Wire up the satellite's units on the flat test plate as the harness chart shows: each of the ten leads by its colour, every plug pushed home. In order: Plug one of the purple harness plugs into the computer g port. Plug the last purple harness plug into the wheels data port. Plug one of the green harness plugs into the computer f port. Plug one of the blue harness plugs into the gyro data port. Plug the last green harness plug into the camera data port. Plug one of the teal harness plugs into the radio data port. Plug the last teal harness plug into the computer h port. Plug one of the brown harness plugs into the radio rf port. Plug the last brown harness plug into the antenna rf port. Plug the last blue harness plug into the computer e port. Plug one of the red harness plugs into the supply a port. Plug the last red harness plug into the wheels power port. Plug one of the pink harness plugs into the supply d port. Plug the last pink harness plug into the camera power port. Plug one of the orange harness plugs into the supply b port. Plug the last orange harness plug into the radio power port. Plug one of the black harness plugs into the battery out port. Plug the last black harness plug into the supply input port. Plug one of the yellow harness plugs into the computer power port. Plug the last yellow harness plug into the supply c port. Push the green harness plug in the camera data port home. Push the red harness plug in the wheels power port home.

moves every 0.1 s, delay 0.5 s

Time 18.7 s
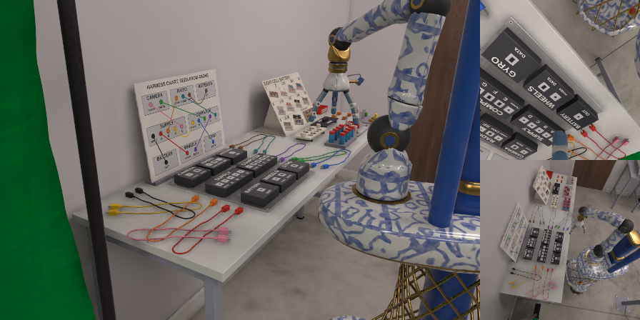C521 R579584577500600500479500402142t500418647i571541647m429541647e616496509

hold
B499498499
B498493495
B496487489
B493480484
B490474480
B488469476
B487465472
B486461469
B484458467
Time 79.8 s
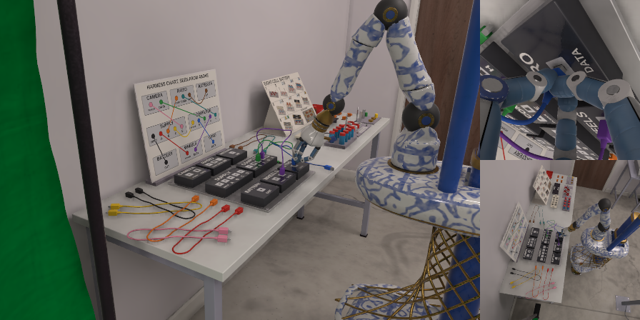C521 R555630596460589523483517403000t500489644i499499639m498510644e612501565

Rt500522487i482491485m522479478
Rt500521487i483492486
R498501500t500520488
R498502500t500497502i507506506m495494501
Rt500501500i503503503m499491499
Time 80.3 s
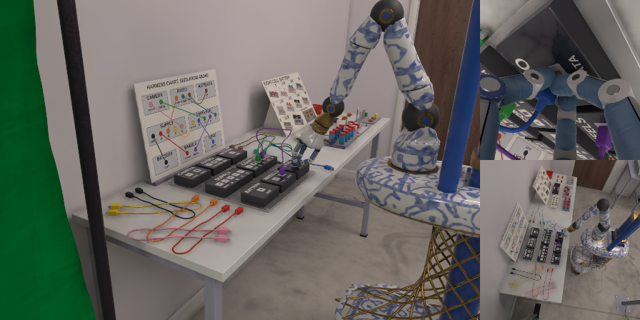C521 R555632596460589523483517403001t500487645i500498640m497510645e610502566

hold
hold
R499500500t500501499i505505504m499494499
R500500500t500501500i508506505m496495500
Rt500498501i512509506m492498501
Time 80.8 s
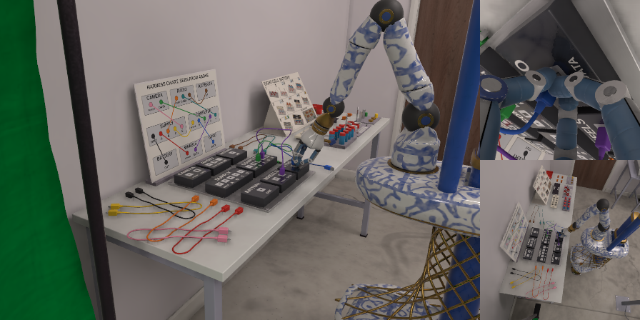C521 R556632596460589523483517403002t500487646i499498640m498510645e610502566

Rt500497500i515510505m490499501
R499497500t500497500i511508503m489499501
R499494500m490501502
R500493501i504503501m491500502
R500493501i501501500m494498501
R500494500m499498500
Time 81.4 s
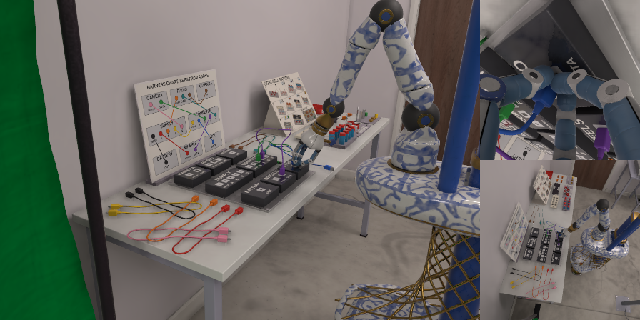C521 R556633596460589523483517403004t500485646i504500644m495510645e610503566

R500494500
R500494500m503500499
R499493500500500499500
R498494501497500494500
R496496502494500489500
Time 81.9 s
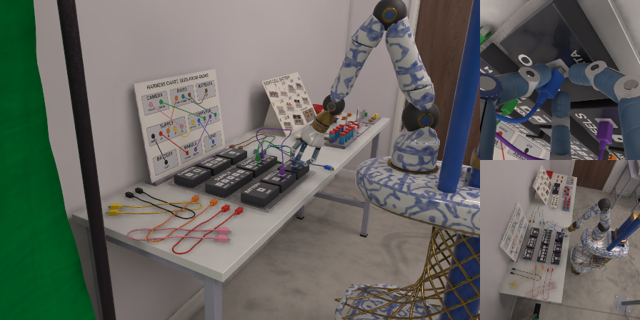C521 R556630596460589523483517403020t500482646i515508647m484510647e613501565

R495496504493500487500e492503500
R495496504493500487500e489505500
R495495502492500488500e487506502
R495496503493500488500e486507503
R497497502496500492500e490505503
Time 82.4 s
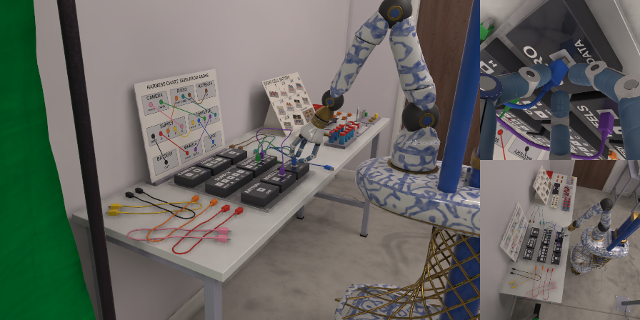C521 R555627596461590522483517403019t500482646i515508646m485509646e615500563

hold
hold
hold
R499501500
R498500501
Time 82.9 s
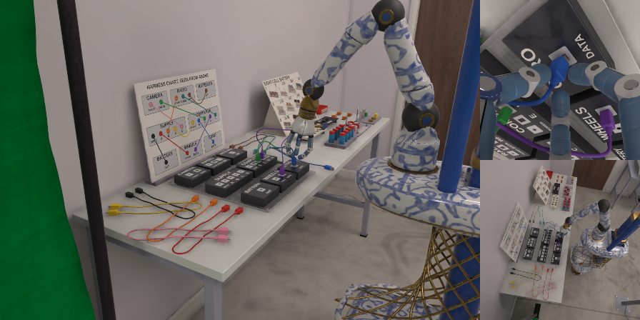C521 R553625597485599508486506401019t500482646i515508646m485509646e610503564

hold
hold
hold
Rt500505500i496498500m503498500
hold
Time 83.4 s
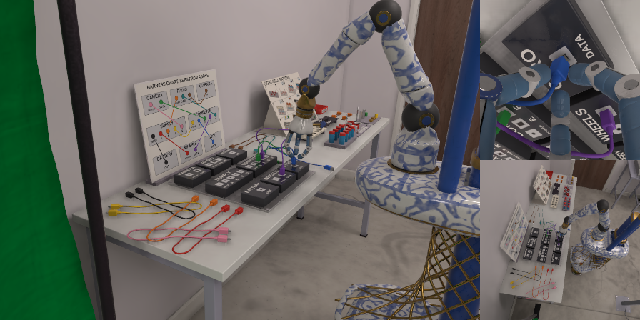C521 R553625597488599507486506401019t500482646i515508646m485509646e609503565

Rm503498500
Rt500504500i496498500m503498500
Rm503498500
Rt500503499i496498499m503498499
Rt500512494i485491491m515491491
Rt500516491i481489486m520488487
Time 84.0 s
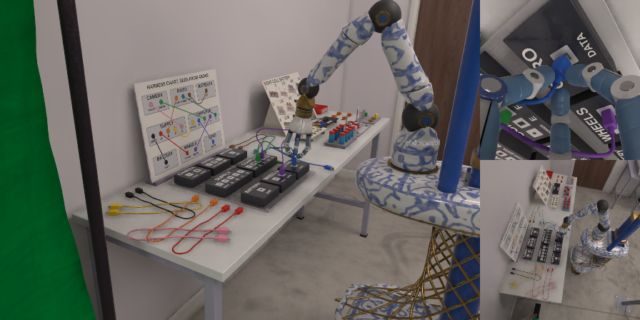C521 R553625597488599507486506401012t500487646i512507646m487508646e608503565

Rt500512493i487492491m515491490
Rt500507497i495497497m509494495
Rt500503499i500499500m504497498
R501500500
Rt500504498
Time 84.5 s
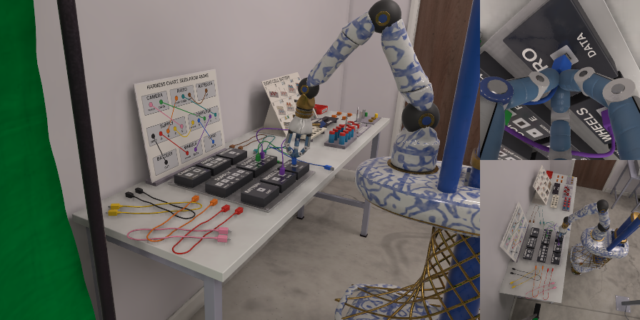C521 R553625597488599508486506401002t500491646i506504645m491506646e608503565

Ri499499499
R501501499
hold
R501503500
R501505500
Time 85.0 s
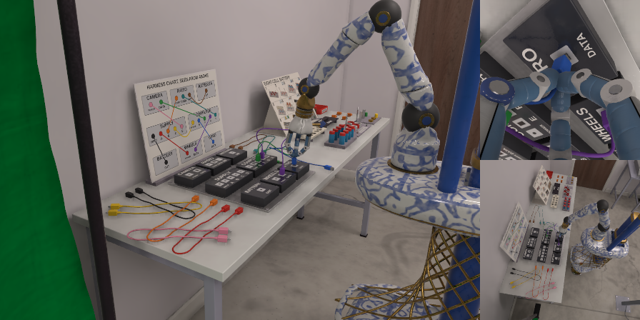C521 R553625597488599508486506401000t500491646i504502643m492506646e608503565

R501506500
R500507500i498499500m506496497
R500509500t500505498i497499499m507495497
R500509500t500506497i496498498m508495496
R501508500t500507497m509494495
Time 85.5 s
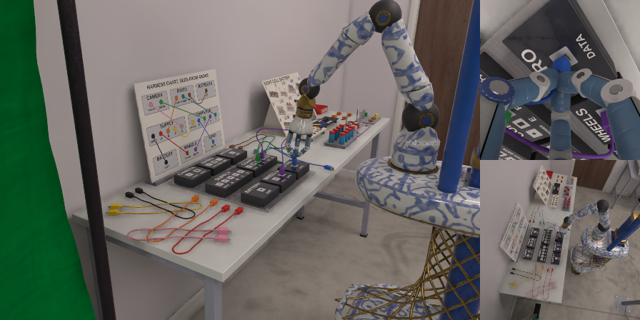C521 R553625597488599508486506401000t500492646i504502643m492506646e608503565

Rt500508496i495497497m510493494
Rt500508496i494496497m511492494
R500506500t500509495i493496496m512492493
Rt500510495i492495495m513491492
R500505500t500508496i495497497m510492494
